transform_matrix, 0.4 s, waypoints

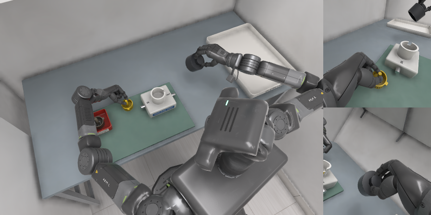R 416 -330 1079, 58 18 -79, 76 23 61, 30, tips 15 25 124, 20 71 125, 4 70 125, -12 66 122, -28 68 109. L 544 32 920, -53 -37 -76, -57 82 0, 1, tips 15 -33 125, 16 -56 126, 7 -43 73, -10 -41 64, -22 -39 59. Base. Camera 3 218 1825, 38 -30 -88, -62 -79 0
right matrix: -0.293 0.760 0.580 0.416 0.956 0.232 0.179 -0.330 0.002 0.607 -0.795 1.079; gripper: 0.030; thumb: 0.015 0.025 0.124; index: 0.020 0.071 0.125; middle: 0.004 0.070 0.125; ring: -0.012 0.066 0.122; little: -0.028 0.068 0.109
left matrix: -0.624 -0.575 -0.529 0.544 -0.438 0.818 -0.372 0.032 0.647 -0.001 -0.762 0.920; gripper: 0.001; thumb: 0.015 -0.033 0.125; index: 0.016 -0.056 0.126; middle: 0.007 -0.043 0.073; ring: -0.010 -0.041 0.064; little: -0.022 -0.039 0.059
base: 0.000 0.000 0.000

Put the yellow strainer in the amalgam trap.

right matrix: -0.293 0.759 0.581 0.416 0.956 0.232 0.179 -0.330 0.001 0.608 -0.794 1.080; gripper: 0.015; thumb: 0.019 0.063 0.108; index: 0.020 0.046 0.116; middle: 0.005 0.056 0.120; ring: -0.012 0.065 0.122; little: -0.027 0.068 0.109
left matrix: -0.570 -0.662 -0.486 0.543 -0.506 0.749 -0.428 0.028 0.647 0.002 -0.762 0.942; gripper: 0.000; thumb: 0.016 -0.048 0.120; index: 0.018 -0.042 0.121; middle: 0.007 -0.043 0.069; ring: -0.010 -0.041 0.061; little: -0.021 -0.040 0.055
